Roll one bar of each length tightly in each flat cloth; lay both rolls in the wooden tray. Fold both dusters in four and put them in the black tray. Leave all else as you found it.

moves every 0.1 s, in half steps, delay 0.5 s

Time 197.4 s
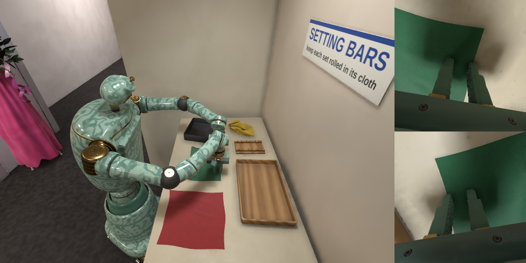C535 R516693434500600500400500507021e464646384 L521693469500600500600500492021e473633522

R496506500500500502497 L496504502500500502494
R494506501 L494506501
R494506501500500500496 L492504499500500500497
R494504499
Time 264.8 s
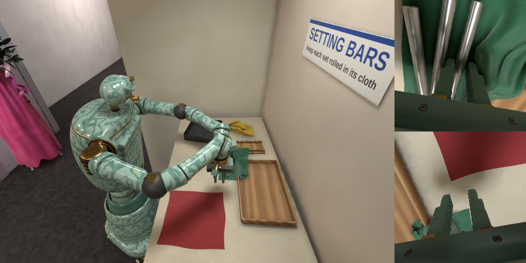C535 R516675403500600500400500508024e457629361 L537691450524597499597476503018e470634499

R507506537500498500500 L494478501
R508508545500496500500 L491472505
R508508545 L489474511500500502503
R508508545500498500500 L480474524501502512500
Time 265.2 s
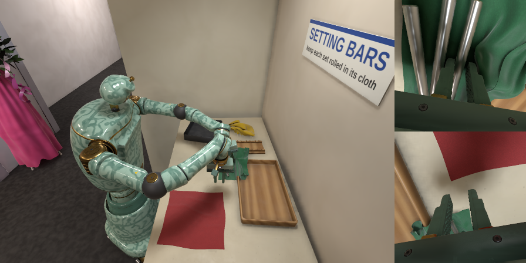C535 R516675403500600500400500508024e457629361 L537691450525597499597476503018e470634499

R508510543500496500500 L470474541502506522504
R508512543 L465474551502508526500
R508516541500498498500 L465478557502506526500
R509520537 L463492557502504522500
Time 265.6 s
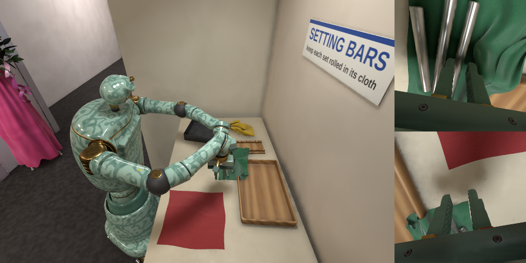C535 R517677410500600500400500507024e459630365 L536687451525597499597475503018e470632501

R507524535 L465506557501504516500
R507528535 L467520555
R507528531 L471528550
R504516518 L481520530502500502500
